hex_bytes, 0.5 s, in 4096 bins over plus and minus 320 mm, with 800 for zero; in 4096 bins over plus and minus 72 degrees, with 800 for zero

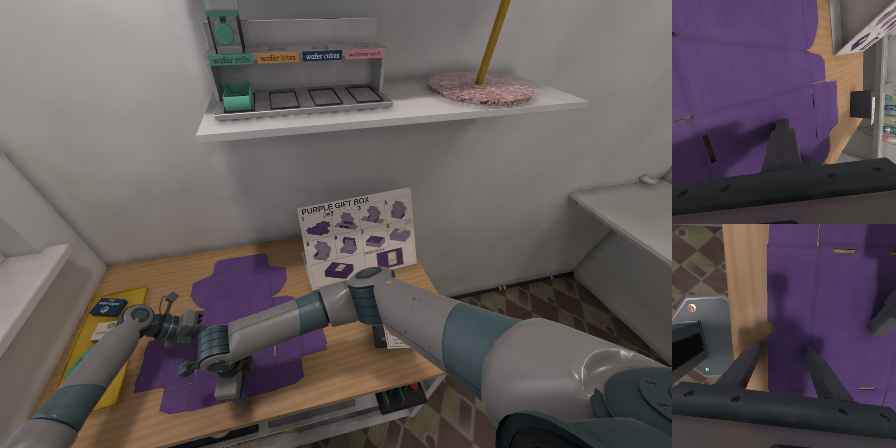R -240 806 240, 0 100 3, -10 -3 99, 72. L -316 804 371, 73 66 17, 65 -75 14, 0. Base. Camera 820, 0 67 74, 100 0 0

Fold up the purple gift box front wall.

80083A7F77FC8DE7FD6F37F3801802800800800FFF800800800
